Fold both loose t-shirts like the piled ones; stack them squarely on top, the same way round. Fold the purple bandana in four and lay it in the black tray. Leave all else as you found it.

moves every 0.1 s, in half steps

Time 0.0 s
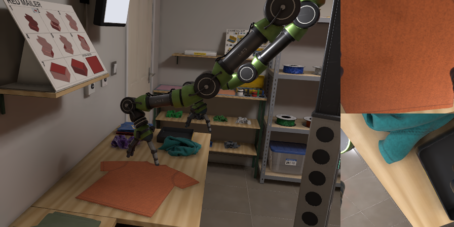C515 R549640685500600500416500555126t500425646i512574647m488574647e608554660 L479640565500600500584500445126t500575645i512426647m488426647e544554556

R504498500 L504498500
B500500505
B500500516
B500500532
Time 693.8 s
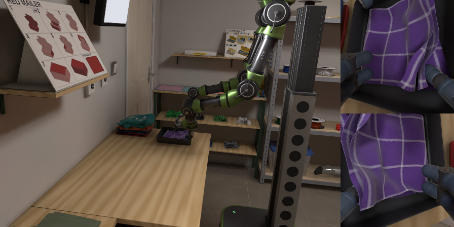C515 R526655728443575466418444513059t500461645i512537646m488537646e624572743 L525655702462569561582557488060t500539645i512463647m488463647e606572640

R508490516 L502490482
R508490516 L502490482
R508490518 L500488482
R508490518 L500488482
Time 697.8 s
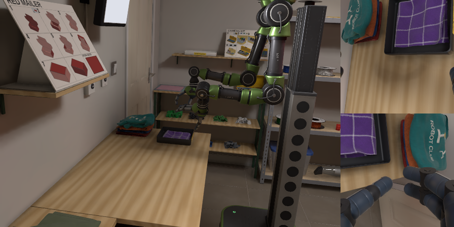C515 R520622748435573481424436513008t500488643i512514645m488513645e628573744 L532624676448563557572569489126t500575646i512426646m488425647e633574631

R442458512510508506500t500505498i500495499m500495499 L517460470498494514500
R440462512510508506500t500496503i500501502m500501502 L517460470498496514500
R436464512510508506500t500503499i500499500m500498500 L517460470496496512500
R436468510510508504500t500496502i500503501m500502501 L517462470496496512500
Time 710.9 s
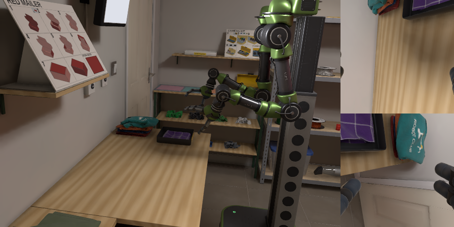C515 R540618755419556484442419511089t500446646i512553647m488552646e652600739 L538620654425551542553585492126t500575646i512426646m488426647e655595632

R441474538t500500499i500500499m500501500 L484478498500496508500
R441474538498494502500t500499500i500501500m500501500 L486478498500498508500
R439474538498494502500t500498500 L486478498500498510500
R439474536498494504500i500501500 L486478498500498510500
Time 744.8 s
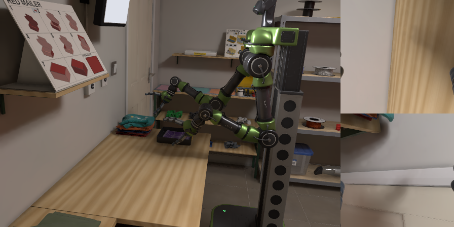C515 R472634794410541488457410511126t500425646i512574646m488574646e588622765 L508638654412532534533594495126t500575646i512426646m488426647e633632633

R578490488506504502500
R578494486506504502500
R578496484508504504500
R578498484508504504500
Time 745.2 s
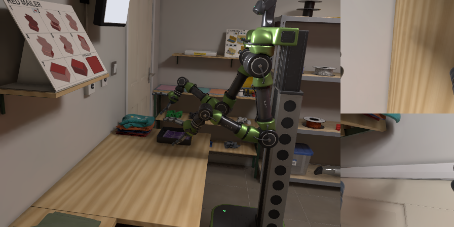C515 R486633792409540492459409508126t500425646i512574646m488574646e598628760 L508638654412532534533594495126t500575646i512426646m488426647e633632633

R577498482508504504500
R577498480508502504500
R575498476508502502500
R577498474508502502500
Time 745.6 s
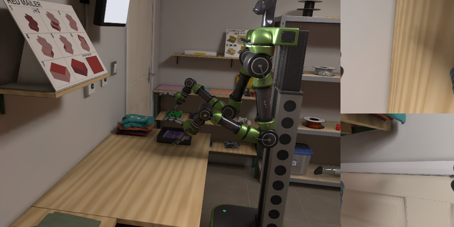C515 R498633789408539495461408505126t500425646i512574646m488574646e608632755 L508638654412532534533594495126t500575646i512426646m488426647e633632633

R575498474508502502500
R575500472508502502500
R569500472508500502500
R561500474508500502500
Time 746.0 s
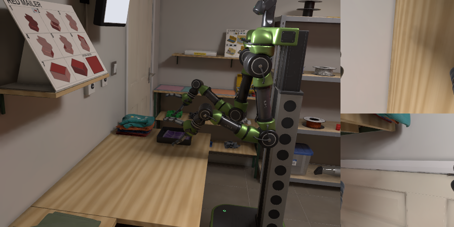C515 R509633785408538498462408501126t500425646i512574646m488574646e619634749 L508638654412532534533594495126t500575646i512426646m488426647e633632633

R549498479
R536498483504500502500
R522498489 L500500500
R512500494
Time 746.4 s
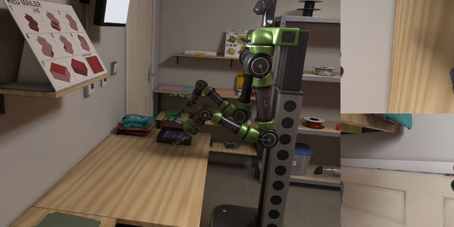C515 R514633783407537499463407499126t500425646i512574646m488574646e626635745 L508638654412532534533594495126t500575646i512426646m488426647e633632633

hold
hold
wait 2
R502492500 L502492498
R502482500e500486500 L502482498e500486500
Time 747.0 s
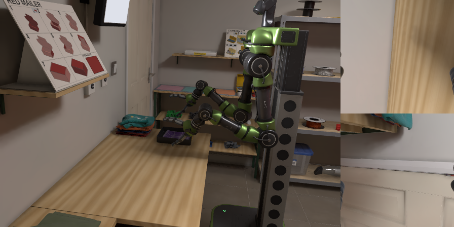C515 R515633783407537499463407499126t500425646i512574646m488574646e626635745 L508638654412532534533594495126t500575646i512426646m488426647e633632633

R502468500e500470500 L502470500e500470500
R502454498e502454500 L502456500e502454500
R504442498e500446500 L504444500e500446500
R502432498e496444502 L502432498e496444500
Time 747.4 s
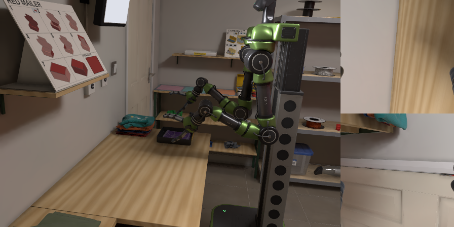C515 R515627783407537499463407499126t500425646i512574646m488574646e626629745 L508632654412532534533594495126t500575646i512426646m488426647e633626633

R502430500e494442504 L502430498e494444500
R502434500e496442502 L502432500e496444500
R502438500e498442502 L502438500e498444500
R502442500e500444500 L502442500e500442500
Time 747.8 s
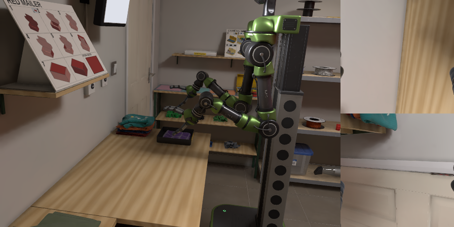C515 R515616783407537499463407499126t500425646i512574646m488574646e625620745 L508622654412532534533594495126t500575646i512426646m488426647e632618633

R502442500e500442500 L502442500e500442500
R502440498e500442500 L502442500e500442500
R502442498e500442500 L502444500e500442500
R502442498e500442500 L502444498e500442500
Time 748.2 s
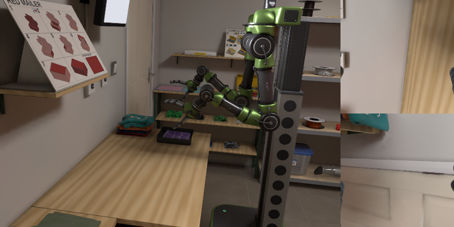C515 R515607783407537499463407499126t500425646i512574646m488574646e625611745 L508613655412532534533594495126t500575646i512426646m488426647e632609633

R502442500e500442500 L502442498e500442500
R502442500e500442500 L502442498e500442500
R502442500e500442500 L502442500e500442500
R502442500e500442500 L502442500e500442500
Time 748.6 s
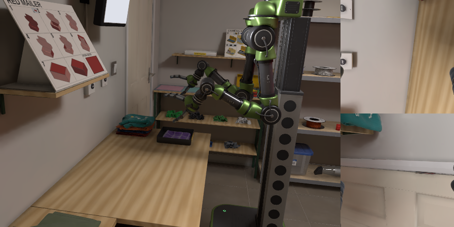C515 R515598783407537499463407499126t500425646i512574646m488574646e625602745 L508604654412532534533594495126t500575646i512426646m488426647e632599633

R502442498e500442500 L502442500e500442500
R502442498e500442500 L502442498e500442500
R502440498e500442500 L502440498e500442500
R502444500e502442498 L502444498e502442500
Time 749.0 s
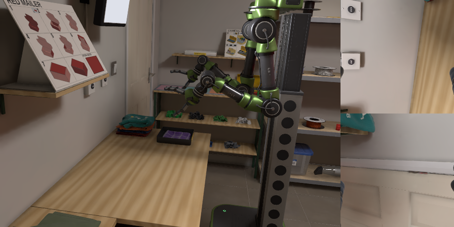C515 R515589783407537499463407499126t500425646i512574646m488574646e625593745 L508595654412532534533594495126t500575646i512426646m488426647e632590633

R504452500e506442496 L502452500e504440500
R504466500e506454496 L502466500e506452500
R502480500
R502490498
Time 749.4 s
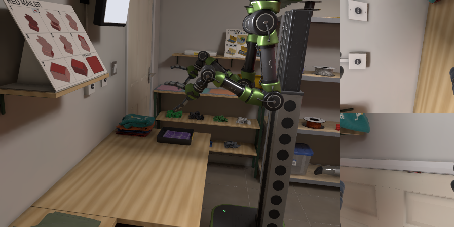C515 R515583783407537499463407499126t500425646i512574646m488574646e626585745 L508589654412532534533594495126t500575646i512426646m488426647e633582633

hold
hold
hold
hold
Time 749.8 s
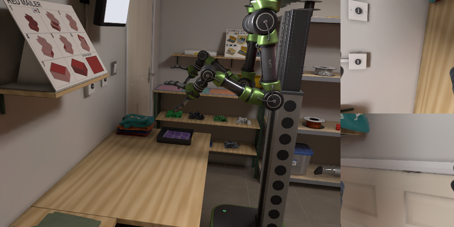C515 R515583783407537499463407499126t500425646i512574646m488574646e626585745 L508589654412532534533594495126t500575646i512426646m488426647e633582633

hold
hold
R502498500
hold
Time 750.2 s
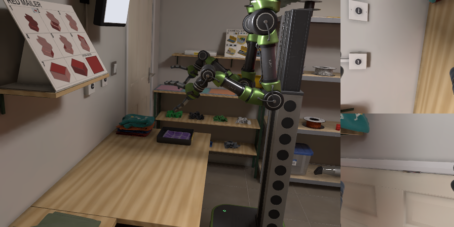C515 R515583783407537499463407499126t500425646i512574646m488574646e626585745 L508588654412532534533594495126t500575646i512426646m488426647e633582633

done
